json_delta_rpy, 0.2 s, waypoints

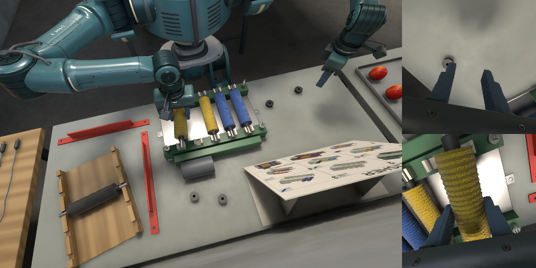R 330 -107 961, 1 -1 -100, -14 -99 1, 42. L 320 401 967, 0 0 -100, 64 -77 0, 38. Base. Camera 690 -85 1491, -46 5 -89, 23 97 -7

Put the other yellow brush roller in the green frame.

{"right": {"position": {"x": -4.0, "y": 36.5, "z": -13.0}, "rotation": {"roll": 0.3, "pitch": 0.4, "yaw": 7.0}, "grip": 0.28}, "left": {"position": {"x": 0.0, "y": -0.4, "z": -0.1}}}
